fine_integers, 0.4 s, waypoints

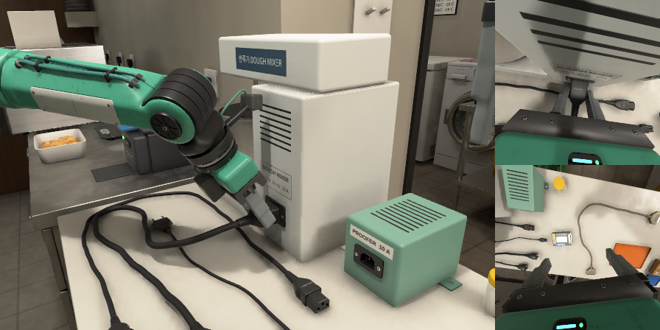R 599 -346 272, 0 0 -100, 0 -100 0, 110. L 709 0 68, 48 -17 -86, -33 -94 0, 33. Camera 325 -322 338, 70 62 -36, 65 -76 -4
59900,-34576,27158,-31392,8,56,11000,70853,-17,6809,29036,-4992,7876,3328

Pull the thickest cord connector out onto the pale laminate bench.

59469,-34345,27358,-31410,-3,8,11000,68463,930,7009,29105,-5018,7642,2365
